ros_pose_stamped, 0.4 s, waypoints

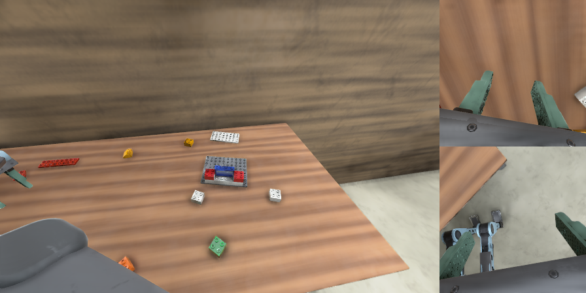R 362 -350 201, 1 0 -100, 0 -100 0, 110. L 233 655 65, 0 -1 -100, -100 -9 0, 53. Base. Head 21 42. Camera 223 30 453, 69 27 -67, 36 -93 0
right_pose: {position: {x: 0.3619, y: -0.3500, z: 0.2008}, orientation: {x: 1.000, y: 0.000, z: 0.003, w: 0.002}}
right_gripper: {position: 0.1100}
left_pose: {position: {x: 0.2333, y: 0.6549, z: 0.0648}, orientation: {x: 0.737, y: -0.676, z: 0.003, w: 0.005}}
left_gripper: {position: 0.0531}
base: {forward: 0.0000, left: 0.0000, turn_left: 0.000}
head: {pan: 0.368, tilt: 0.734}

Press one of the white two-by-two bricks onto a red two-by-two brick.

right_pose: {position: {x: 0.3620, y: -0.3498, z: 0.2007}, orientation: {x: 1.000, y: 0.000, z: 0.003, w: 0.002}}
left_pose: {position: {x: 0.1813, y: 0.7450, z: 0.0615}, orientation: {x: 0.724, y: -0.689, z: 0.003, w: 0.002}}
